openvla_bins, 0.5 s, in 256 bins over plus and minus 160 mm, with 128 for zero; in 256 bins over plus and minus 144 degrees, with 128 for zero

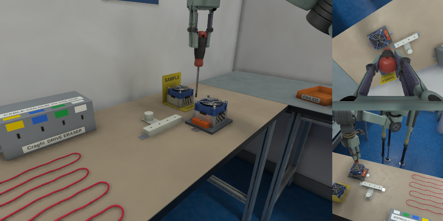R 107 -218 611, -1 92 40, -95 11 -28, 33. Base. Camera 1128, 1 -92 -40

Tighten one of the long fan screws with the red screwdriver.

128 133 129 128 128 128 50 128 128 128
